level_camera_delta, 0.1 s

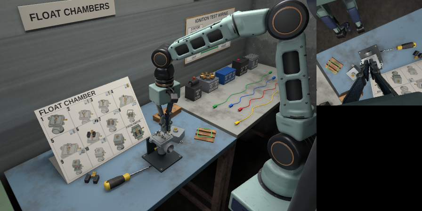R 13 543 741, 1 100 -1, -81 0 -58, 4. Base. Camera 719, -1 52 86, 100 3 0

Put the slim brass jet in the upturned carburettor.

R500505500500500500496
